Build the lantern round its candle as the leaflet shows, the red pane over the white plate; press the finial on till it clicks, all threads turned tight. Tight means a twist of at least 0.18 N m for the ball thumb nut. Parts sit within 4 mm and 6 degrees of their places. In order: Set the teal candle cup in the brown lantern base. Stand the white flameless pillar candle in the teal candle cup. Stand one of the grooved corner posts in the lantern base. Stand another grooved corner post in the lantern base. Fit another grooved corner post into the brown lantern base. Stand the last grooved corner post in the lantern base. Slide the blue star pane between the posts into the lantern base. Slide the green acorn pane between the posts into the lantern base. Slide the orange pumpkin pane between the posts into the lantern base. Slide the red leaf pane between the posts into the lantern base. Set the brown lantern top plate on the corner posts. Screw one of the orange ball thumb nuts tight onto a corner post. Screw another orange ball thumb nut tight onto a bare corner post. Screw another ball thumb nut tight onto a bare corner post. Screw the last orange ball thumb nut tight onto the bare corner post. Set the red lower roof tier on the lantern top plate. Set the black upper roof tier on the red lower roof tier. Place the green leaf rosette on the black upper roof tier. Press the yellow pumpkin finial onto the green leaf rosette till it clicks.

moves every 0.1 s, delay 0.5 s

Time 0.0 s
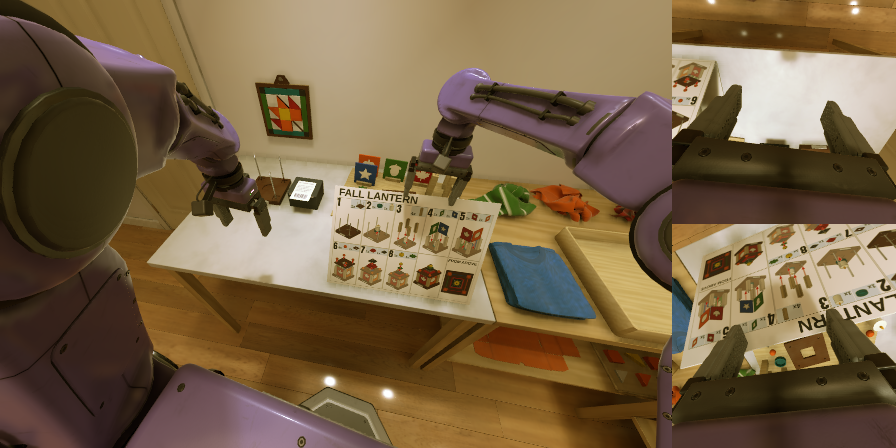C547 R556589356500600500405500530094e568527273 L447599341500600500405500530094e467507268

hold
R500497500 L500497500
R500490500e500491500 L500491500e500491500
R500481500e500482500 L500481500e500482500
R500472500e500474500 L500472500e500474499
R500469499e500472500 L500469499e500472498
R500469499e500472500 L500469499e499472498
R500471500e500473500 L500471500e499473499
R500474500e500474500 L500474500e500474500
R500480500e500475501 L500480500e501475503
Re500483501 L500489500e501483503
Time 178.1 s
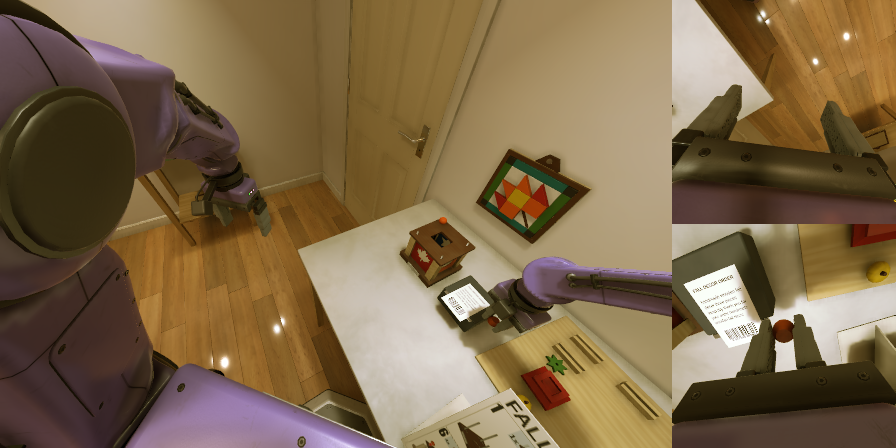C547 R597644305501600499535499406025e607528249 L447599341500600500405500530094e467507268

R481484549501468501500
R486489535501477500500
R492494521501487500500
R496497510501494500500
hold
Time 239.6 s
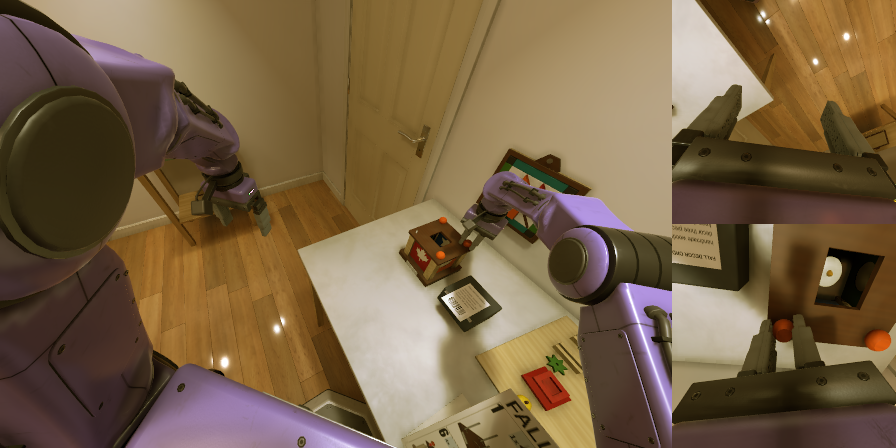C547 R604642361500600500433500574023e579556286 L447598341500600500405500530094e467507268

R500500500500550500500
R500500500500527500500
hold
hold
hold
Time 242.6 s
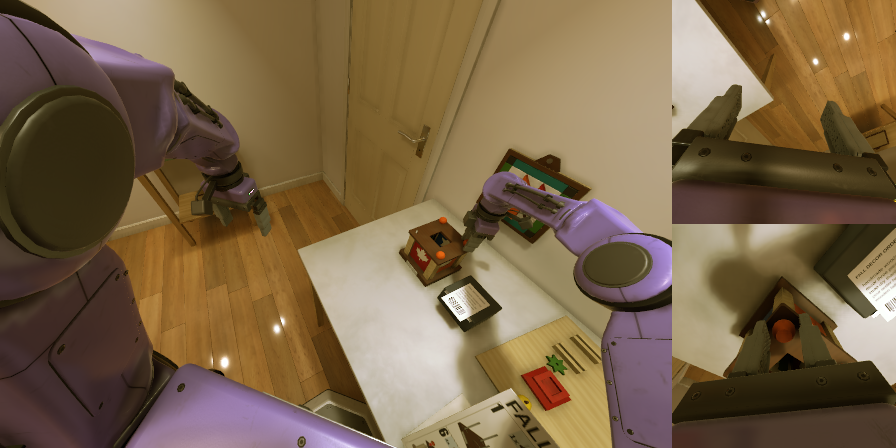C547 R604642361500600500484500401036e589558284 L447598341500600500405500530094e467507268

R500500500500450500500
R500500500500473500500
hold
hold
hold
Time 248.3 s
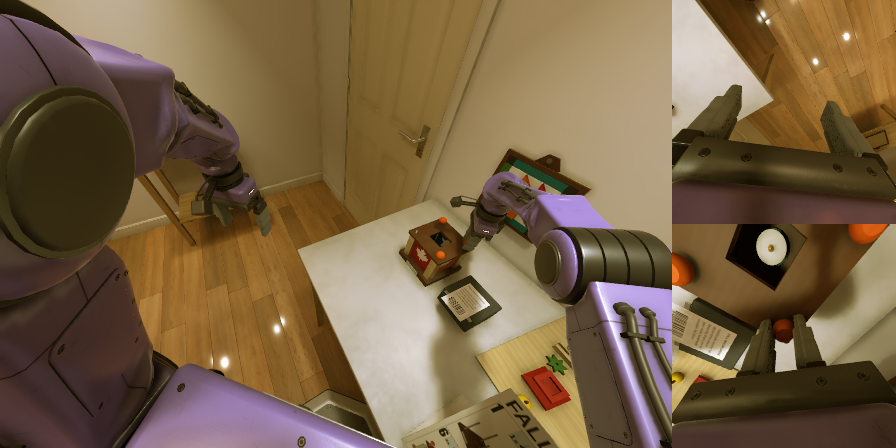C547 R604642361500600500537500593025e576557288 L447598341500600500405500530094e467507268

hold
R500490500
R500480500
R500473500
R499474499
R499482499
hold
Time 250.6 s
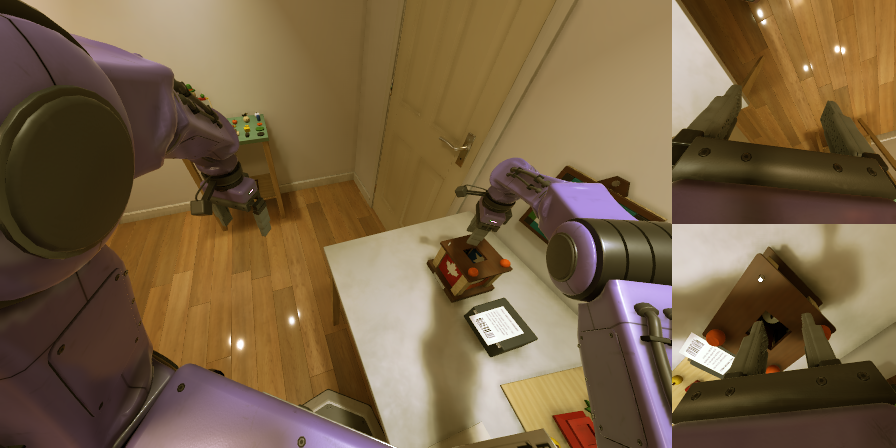C547 R603633361500600500537500593042e575552286 L447598341500600500405500530094e467507267

B496500504
R503500498 L503499500 B485500493
B470500487
B457501482
B447501478
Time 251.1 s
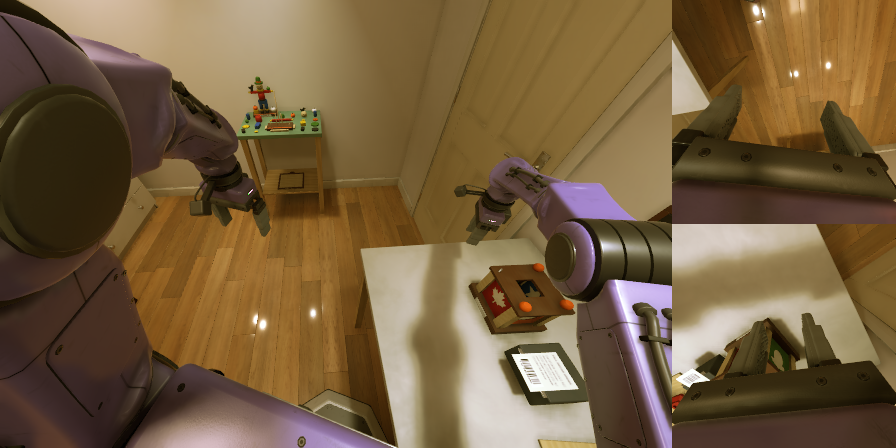C547 R603633361500600500537500593042e576552286 L447598340500600500405500530094e467507267

R499496495 L499498495 B441501477
B439501477
R501501501 B443501478
L500501502 B451501481
R500501502 B463501486
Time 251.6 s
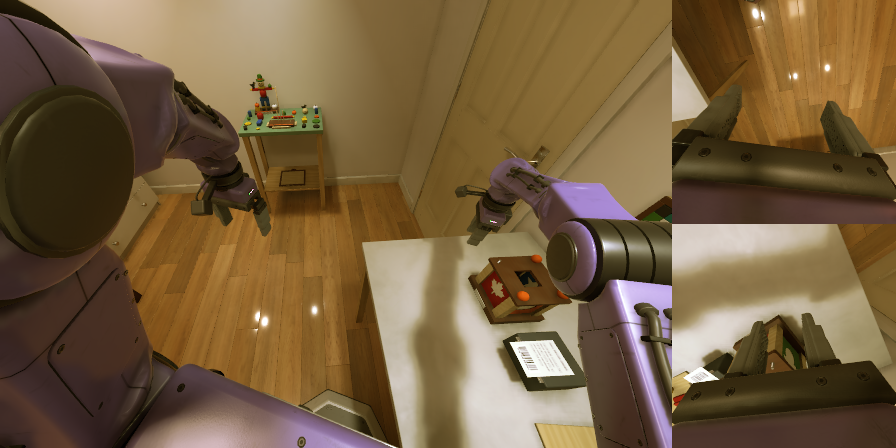C547 R603633360499600499537501593042e575551284 L447599340500600499405500530094e467507266

B476501491
hold
hold
hold
hold
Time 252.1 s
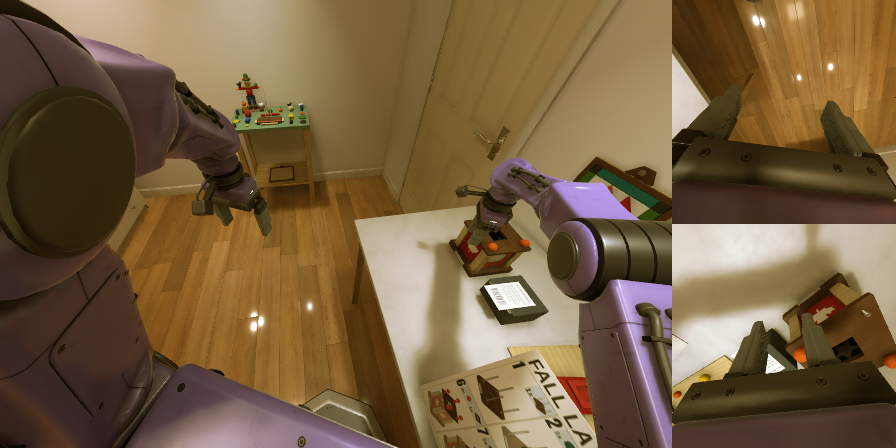C547 R604632361500600501537500593042e576551287 L447598341500600500405500530094e467507269

hold
hold
hold
hold
R505500484500493500500
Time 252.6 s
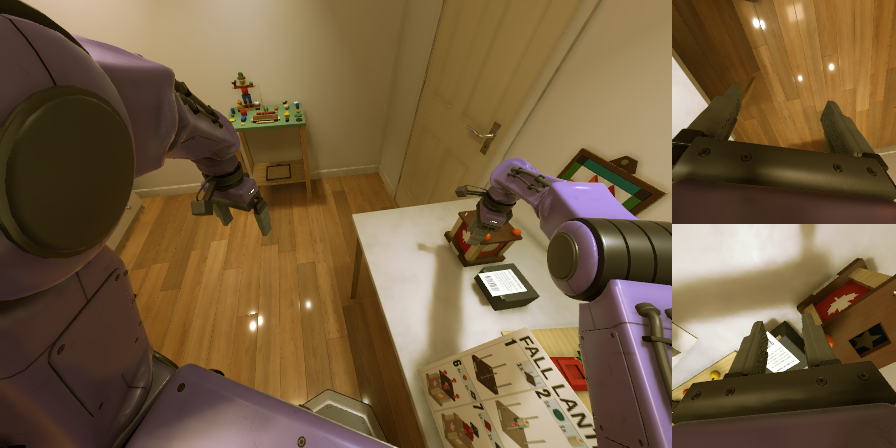C547 R604633360500600500537500593042e575551285 L447599341500600500405500530094e467507267

R509499463500485500500
R514497441500478500500
R516496428500473500500
R518496423500471500500
R519497422499469500500
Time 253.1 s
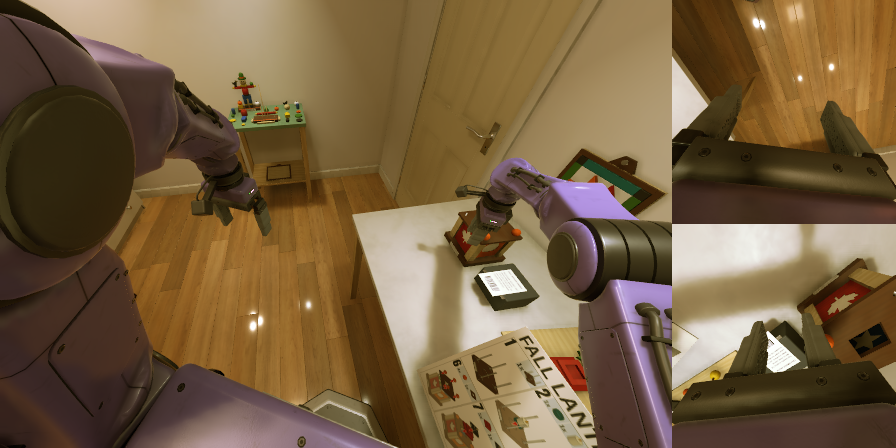C547 R604633361500600500537500593042e575551286 L447598341500600500405500530094e467507268

R519498422499469500500
R519498421499469500500
R518498420499470500500
R519498420499470500500
R519501421499470500500
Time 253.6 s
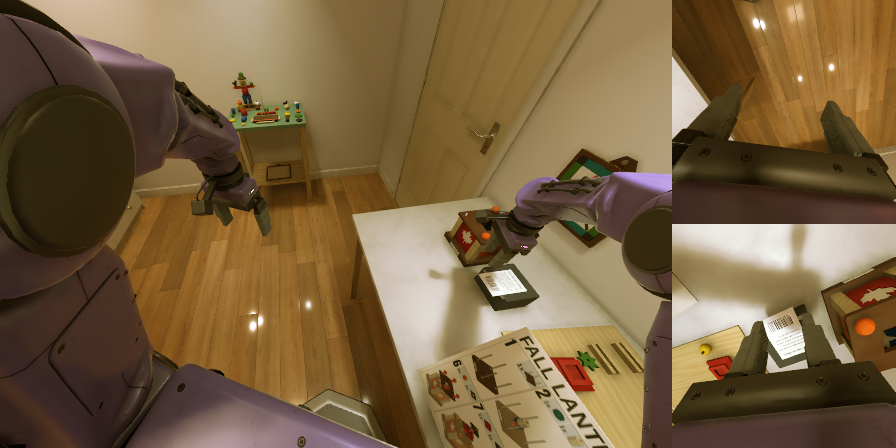C547 R610632338500600501507499600042e576532276 L447598341500600500405500530094e467507268

R519505422499469500500
R518511423498470500500
R518518425498470500500
R517529428499472500500
R517538432499474500500
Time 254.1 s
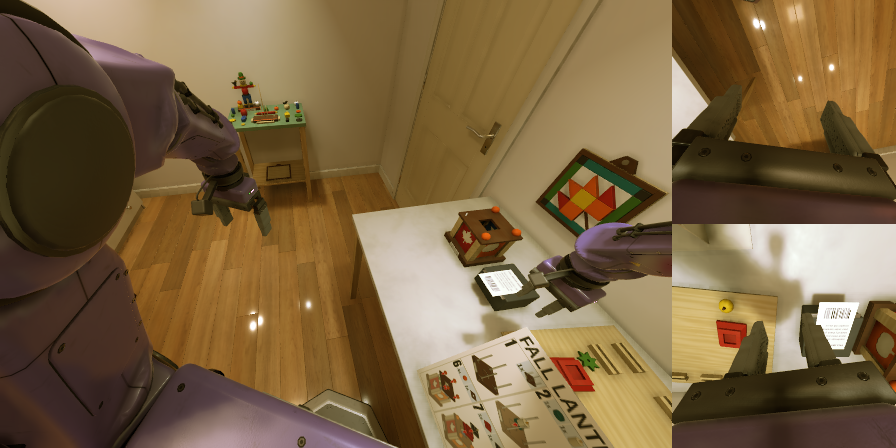C547 R618631305500600501462499593042e584516255 L447598341500600500405500530094e467507268

R516545435499475500500
R516548437499476499500
R515549439499477499500
R515547442499478499500
R513539451499482499500
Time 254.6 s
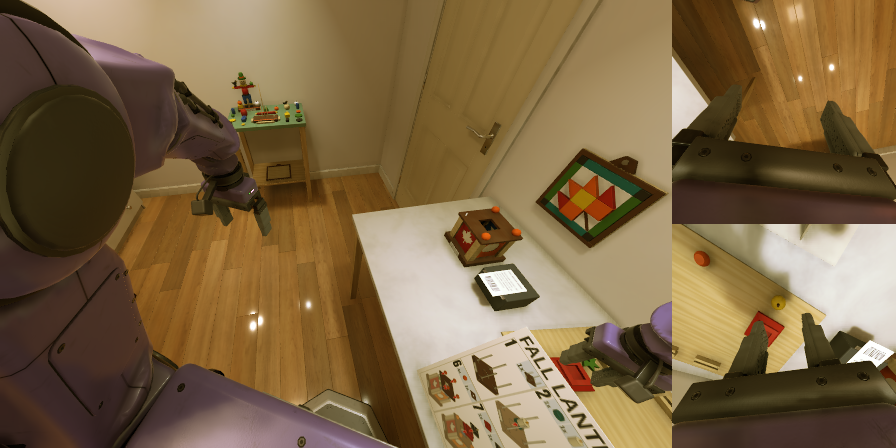C547 R625635275500600500429500570042e595512235 L447598341500600500405500530094e467507268

R510529462499486499500
R506517477
hold
hold
hold
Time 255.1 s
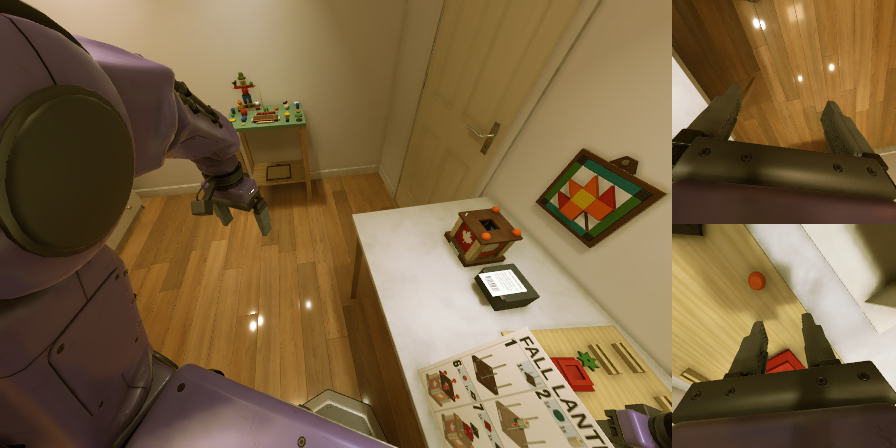C547 R631656247499600500407499537042e610522226 L447598341500600500405500530094e467507268

R501500499500500500500
hold
hold
hold
R500513500500497500500
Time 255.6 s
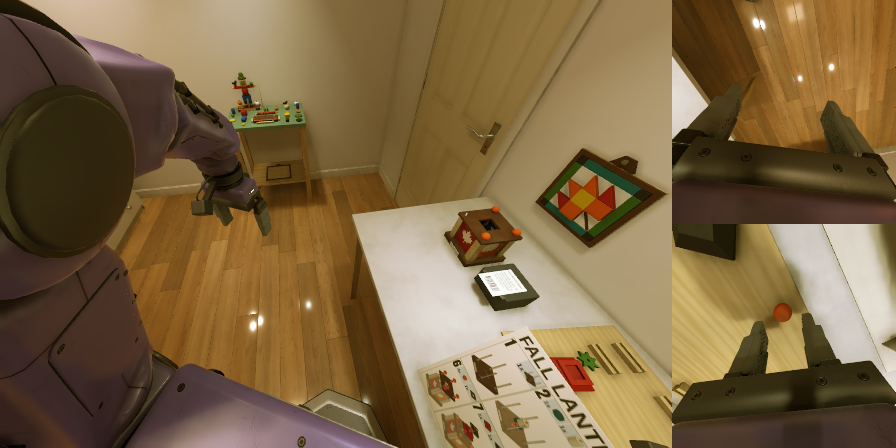C547 R634664237500600500403500525042e616528223 L447598341500600500405500530094e467507268

R500526499500495500500
R500533499
R501528499
R500517500
hold
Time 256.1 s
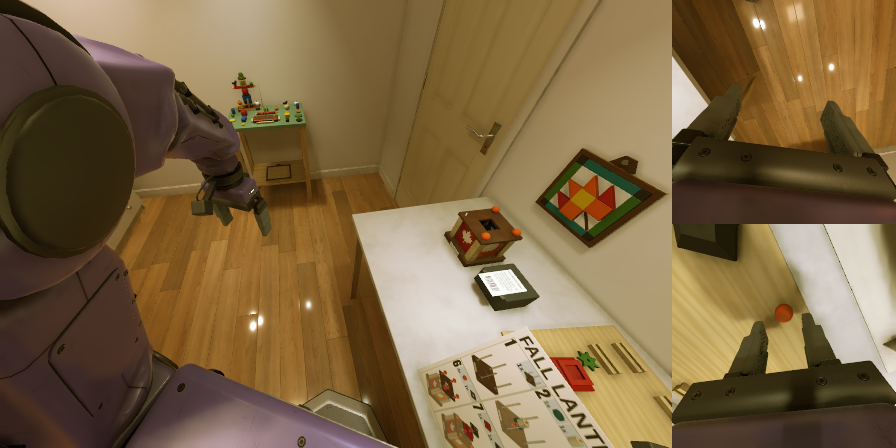C547 R634664237500600500403500525042e616528223 L447598341500600500405500530094e467507268

R499501500
hold
hold
hold
R500500500500500500472
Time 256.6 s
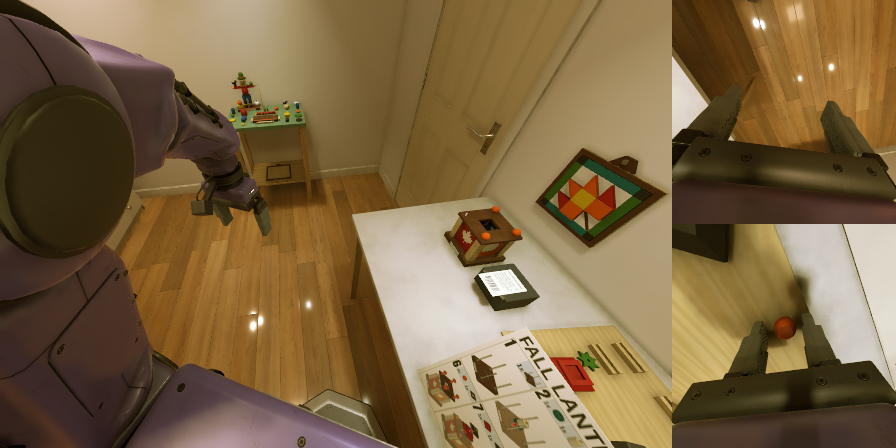C547 R634675236500600500402500521042e621537228 L447598341500600500405500530094e467507268

hold
hold
hold
R500493500
R500480500
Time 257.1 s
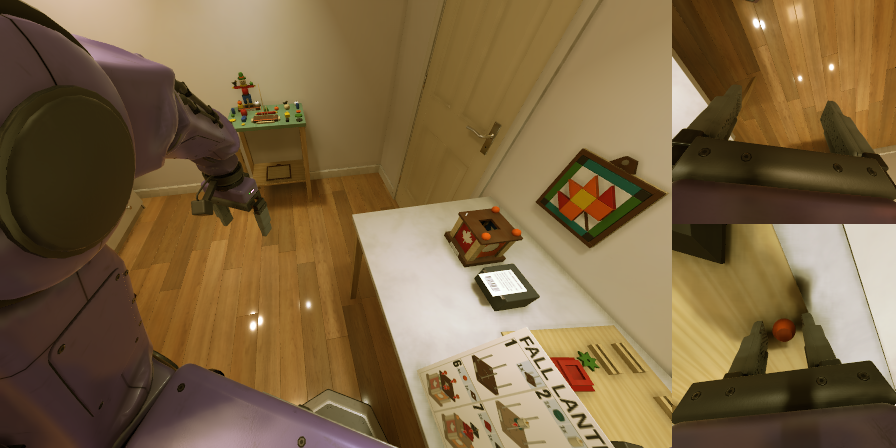C547 R634675236500600500402500521042e622537228 L447598341500600500405500530094e467507268

R500469500
R499463499
R499468499e483476478
Re489486485
R500493500
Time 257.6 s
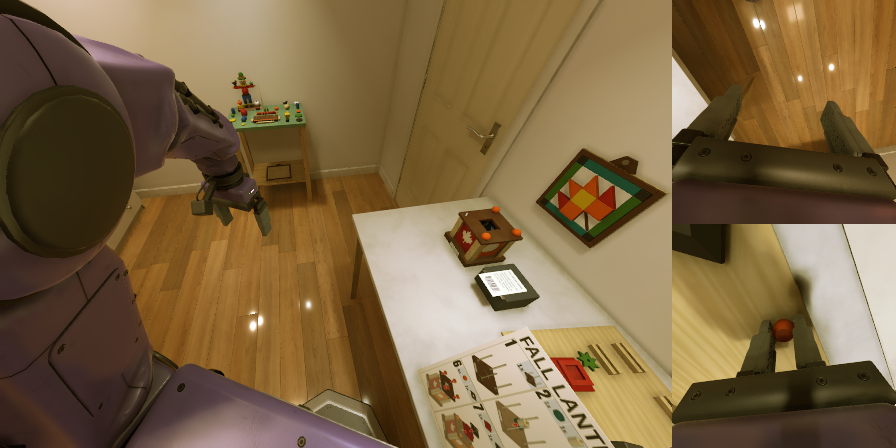C547 R634674236500600500402500521024e622537228 L447598341500600500405500530094e467507268

R501499500
hold
hold
B501500500
B508500501
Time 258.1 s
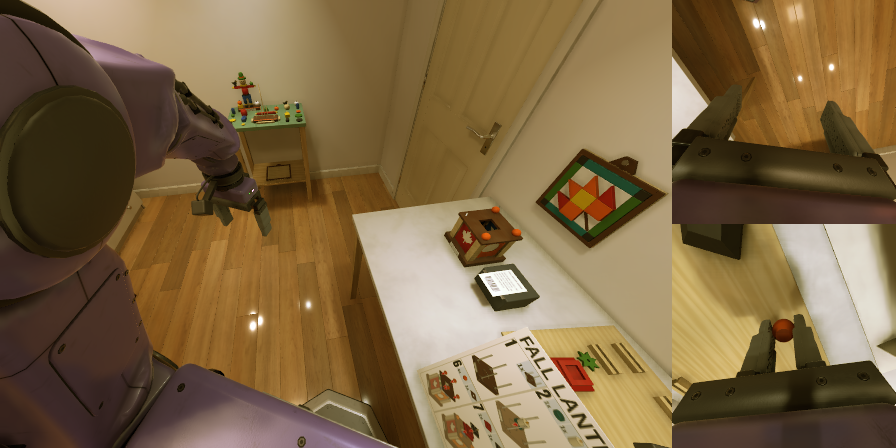C547 R634662236500600500402500521024e615527221 L447598341500600500405500530094e468507268

B522500502
B538500500
B550499495
B556499495
B556499497
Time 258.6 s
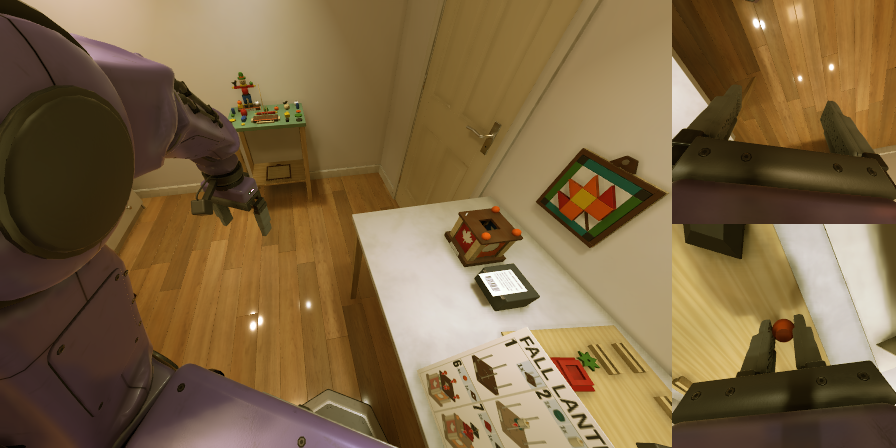C547 R634661236500600500402500521024e615526220 L447598341500600500405500530094e467507268

B550498498
B540498498
B525498499
hold
hold
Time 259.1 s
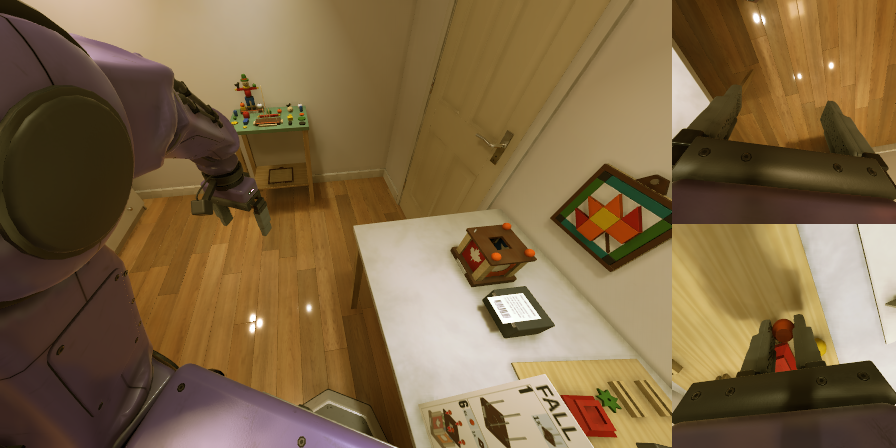C547 R634661236500600500402500521024e615526219 L447598341500600500405500530094e467507267

hold
hold
hold
hold
hold
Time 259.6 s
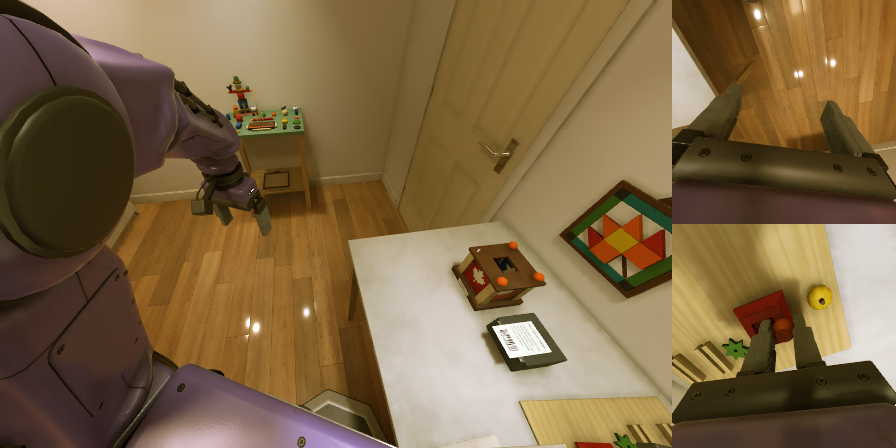C547 R634661235500600499402500521024e614526218 L447599340500600499405500530094e467507266

hold
hold
hold
hold
R497493519500487500500 B500500500
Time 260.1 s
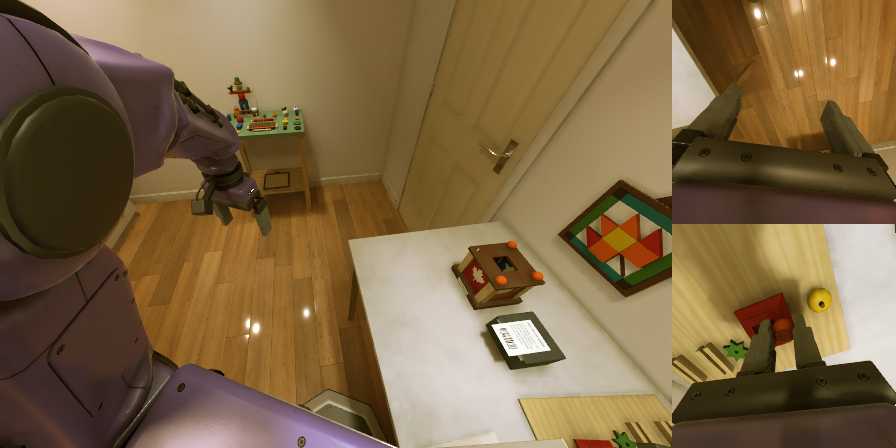C547 R634661236500600500402500521024e615526219 L447598341500600500405500530094e467507267

R493486538500473500500e492492516
R488478558500459500500e489490519
R485475568500452500500e491492515
R485473574500449500500e497498507
R486473575500448500500e503503503
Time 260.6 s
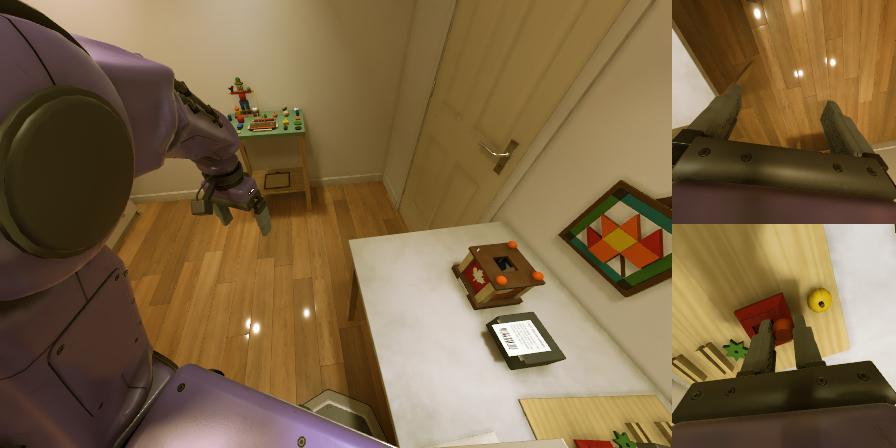C547 R634661236500600500402500521024e615526220 L447598341500600500405500530094e467507268

R486473574501447501500e508509504
R486473574501447501500e511514508
R485472575501447501500e513517513
R485472576501448500500e513520520
R485472576501448500500
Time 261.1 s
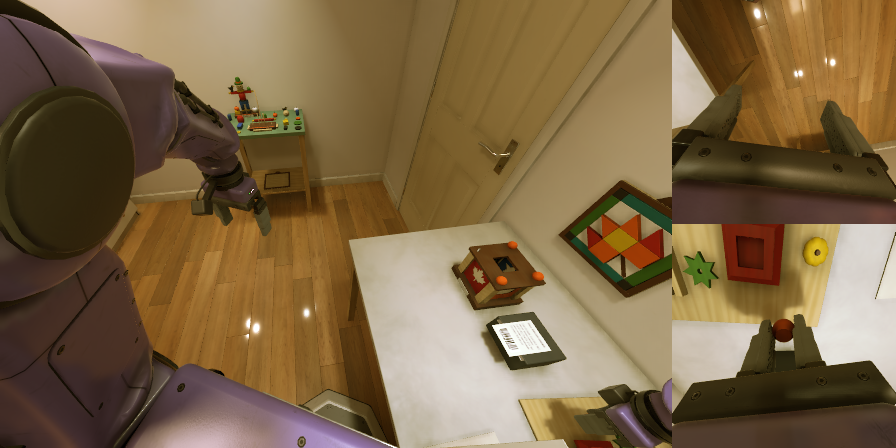C547 R630653259500600499406500466024e611523226 L447598341500600500405500530094e467507267

R485473575501448500500
R485476575501447500500
R485480576501446500500
R484486578501445501500
R484492579501445501500
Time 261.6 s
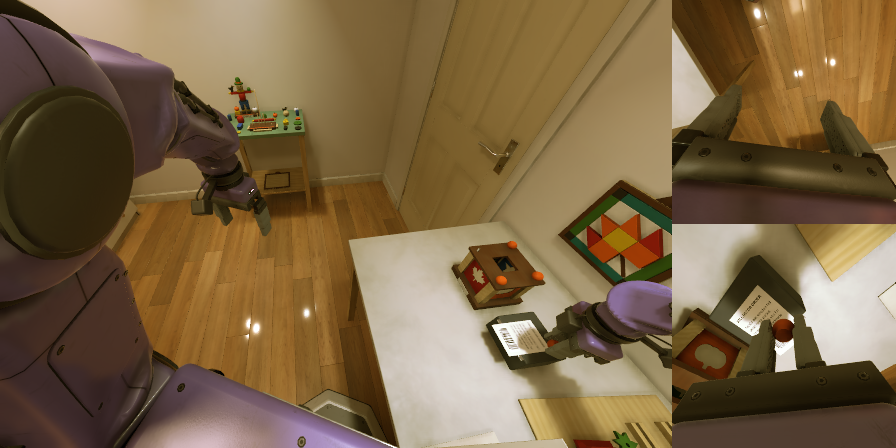C547 R624641291500600499458499409024e615529231 L447598341500600500405500530094e467507268

R484495579501445501500
R484497576501447500500
R486498563502456500500
R489499547502467500500
R493500527502480500500
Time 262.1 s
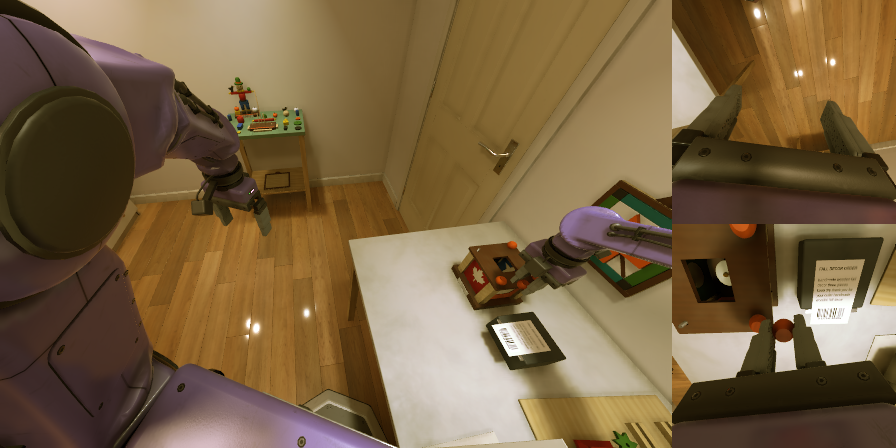C547 R618631323500600499536499407024e615538249 L447598341500600500405500530094e467507268

R497500513
hold
hold
R500500500
hold
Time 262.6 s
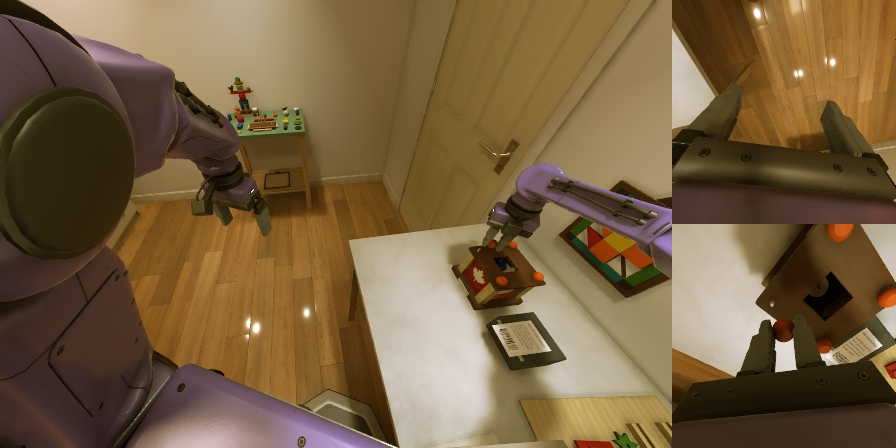C547 R612629352500600499588500453024e605553271 L447598341500600500405500530094e467507267

R500506500500499500500
R500518500499497500500
R500526499499496500500
R500527500500497500500
R500522500
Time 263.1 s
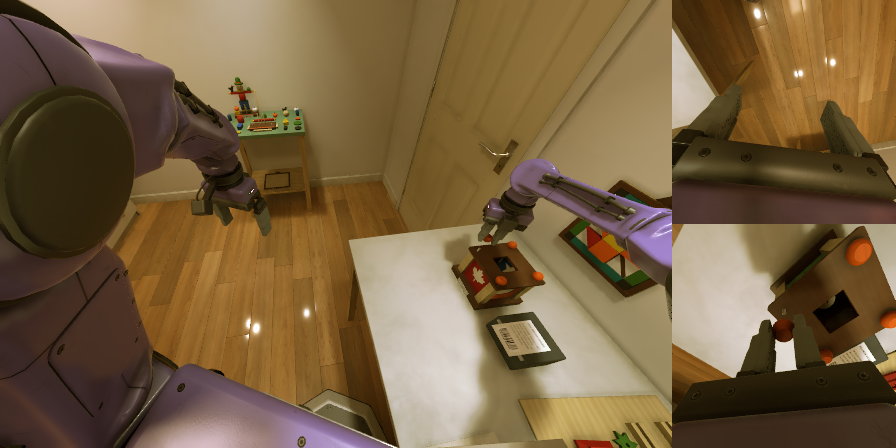C547 R611630356500600500592500460024e603555274 L447598341500600500405500530094e467507268

R500517500
R500511500500513500500
R499508499500537500500
R499507498499559500500
R500506499499571500500e494496503
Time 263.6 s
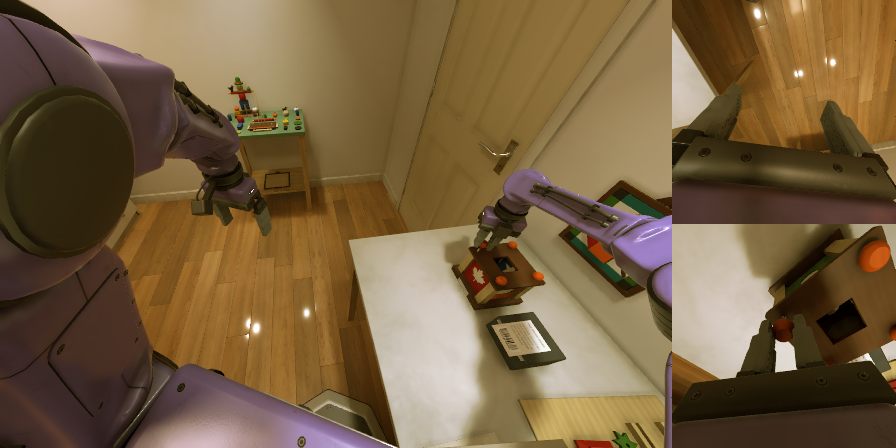C547 R611637356500600500593500464024e603558275 L447598341500600500405500530094e467507268

R500501500499575500500e492494503
R500500500500576500500
R500501500500576500500
R499501500499575500500
R499500500499575501500
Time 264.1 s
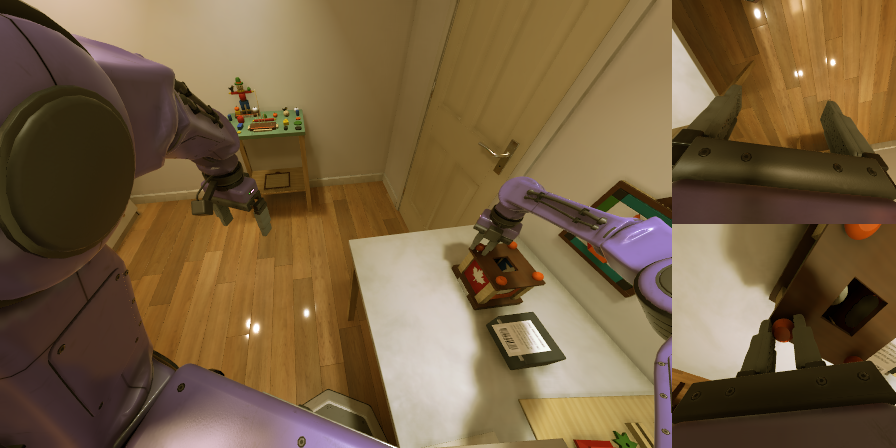C547 R611641356500600500568500427024e602559277 L447598341500600500405500530094e467507268

R499500500500575501500
R500499500500575500500
R499499500499575500500
R499499500499576500500
R499499500499576500500
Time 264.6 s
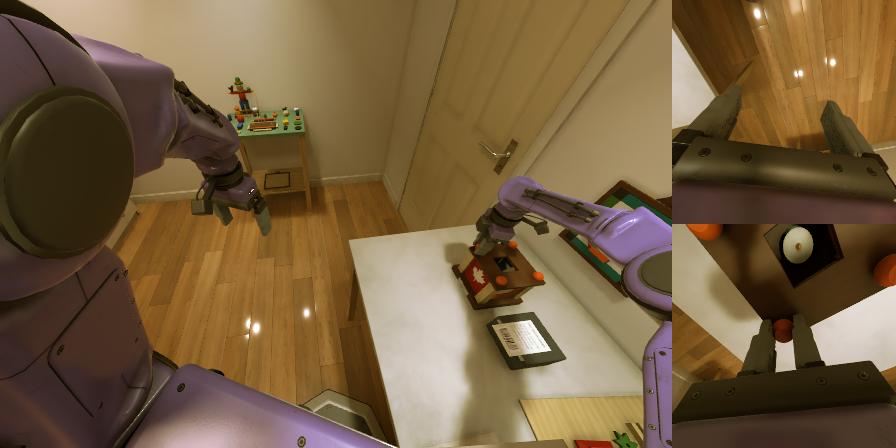C547 R610641356500600500464500407024e598556278 L447598341500600500405500530094e467507268

R499499500500576500500
R499499500500575500500
R499499500500575500500
R500499500500575500500
R500499500500576500500
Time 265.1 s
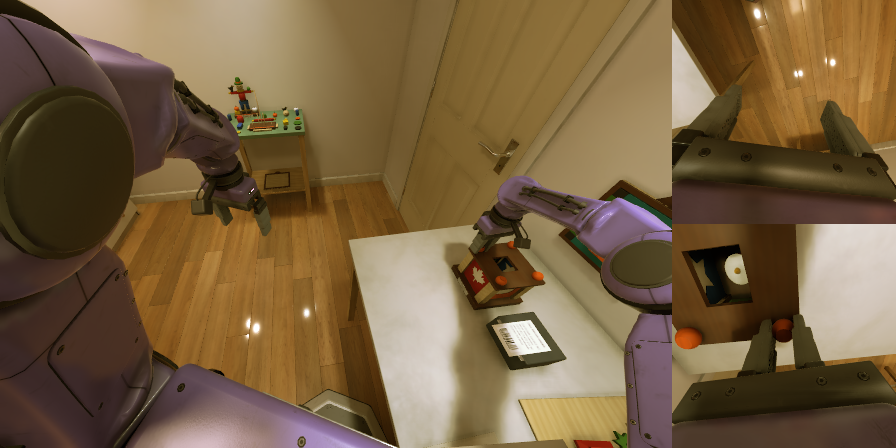C547 R610641356500600500400500491023e592554281 L447598341500600500405500530094e467507268

R500499501500576500500
R500499501500576500500
R500499501500575500500
R500499500500575499500
R500499500500575499500
